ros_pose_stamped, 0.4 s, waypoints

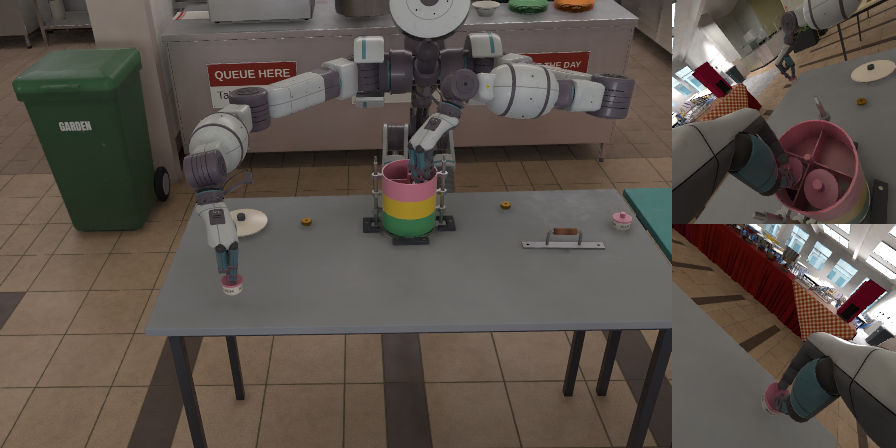R 1008 -521 99, 5 1 -100, 96 26 5, 1, tips 21 41 153, 25 70 155, 8 55 79. L 682 -49 178, 4 -3 -100, -77 63 -5, 3, tips 22 -42 154, 24 -76 155, 9 -55 79. Camera 2251 -185 1001, -85 -6 -53, -4 100 -4
right_pose: {position: {x: 1.0076, y: -0.5208, z: 0.0993}, orientation: {x: 0.606, y: 0.795, z: 0.019, w: 0.017}}
right_gripper: {position: 0.0010}
right_thumb: {thumb_x: 0.0210, thumb_y: 0.0411, thumb_z: 0.1531}
right_index: {index_x: 0.0250, index_y: 0.0699, index_z: 0.1553}
right_middle: {middle_x: 0.0085, middle_y: 0.0551, middle_z: 0.0795}
left_pose: {position: {x: 0.6824, y: -0.0488, z: 0.1775}, orientation: {x: -0.428, y: 0.903, z: -0.023, w: 0.011}}
left_gripper: {position: 0.0027}
left_thumb: {thumb_x: 0.0218, thumb_y: -0.0425, thumb_z: 0.1537}
left_index: {index_x: 0.0238, index_y: -0.0758, index_z: 0.1551}
left_middle: {middle_x: 0.0085, middle_y: -0.0554, middle_z: 0.0789}

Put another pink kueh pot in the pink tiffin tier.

right_pose: {position: {x: 0.9544, y: -0.4428, z: 0.1393}, orientation: {x: 0.607, y: 0.795, z: 0.019, w: 0.017}}
right_gripper: {position: 0.0000}
right_thumb: {thumb_x: 0.0224, thumb_y: 0.0518, thumb_z: 0.1502}
right_index: {index_x: 0.0259, index_y: 0.0602, index_z: 0.1517}
right_middle: {middle_x: 0.0085, middle_y: 0.0551, middle_z: 0.0793}
left_pose: {position: {x: 0.6822, y: -0.0438, z: 0.2125}, orientation: {x: -0.423, y: 0.906, z: -0.023, w: 0.013}}
left_gripper: {position: 0.0116}
left_thumb: {thumb_x: 0.0218, thumb_y: -0.0355, thumb_z: 0.1537}
left_index: {index_x: 0.0232, index_y: -0.0806, index_z: 0.1550}
left_middle: {middle_x: 0.0085, middle_y: -0.0543, middle_z: 0.0858}
